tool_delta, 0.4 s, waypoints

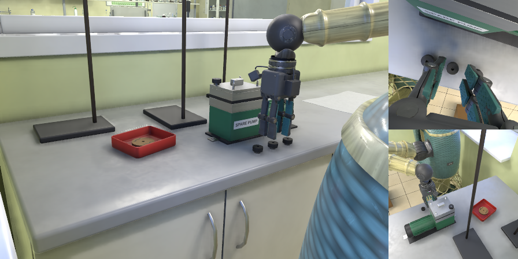R 210 266 798, -1 100 0, 83 0 56, 38. Camera 320, 1 32 95, 100 -2 0

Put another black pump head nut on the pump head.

R499499525500500500500
